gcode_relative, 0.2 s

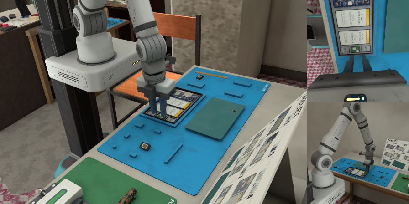R 465 -128 43, 0 8 -100, 100 7 0, 25. Base. Camera 944 -749 568, -53 66 -53, 80 60 -6

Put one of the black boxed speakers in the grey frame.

G91 G1 X11.2 Y-33.2 Z1.8 A4.4 B0.5 C-0.5 S39.3
